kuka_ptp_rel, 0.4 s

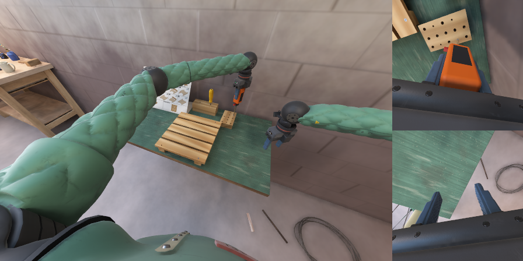R joints 97 62 -110 127 -96 77 -138, 605 -286 127, 0 0 -100, 39 -92 0, 61. L joints 87 8 -86 66 85 -91 105, 921 -121 200, 0 0 -100, 73 -68 0, 42. Torso joints 687. Base. Head 11 45. Camera 143 10 648, 69 13 -72, 18 -98 -1

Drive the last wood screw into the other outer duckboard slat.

R: PTP_REL {A1 0.05, A2 0.08, A3 0.01, A4 0.17, A5 -0.06, A6 0.03, A7 0.10}
L: PTP_REL {A1 0.98, A2 0.08, A3 0.83, A4 0.40, A5 0.45, A6 -1.27, A7 0.27}
L: GRIP(31.8)
